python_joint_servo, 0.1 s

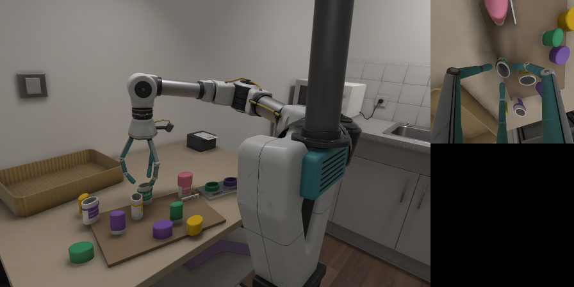R joints 101 27 -88 90 -85 95 122, 533 -18 99, 0 -1 -100, -52 85 0, 53, tips 0 -33 200, 28 16 200, -28 16 200. Torso joints 286. Camera -140 418 497, 62 -71 -32, -74 -67 6
arm.servo_j([1.765, 0.467, -1.542, 1.574, -1.483, 1.652, 2.131])
arm.gripper.move(0.053)
arm.move_thumb(0.000, -0.033, 0.200)
arm.move_index(0.028, 0.016, 0.200)
arm.move_middle(-0.028, 0.016, 0.200)
torso.move(0.286)

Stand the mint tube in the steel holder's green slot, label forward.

arm.servo_j([1.728, 0.474, -1.561, 1.587, -1.516, 1.616, 2.135])
arm.move_index(0.029, 0.016, 0.200)
arm.move_middle(-0.029, 0.016, 0.200)
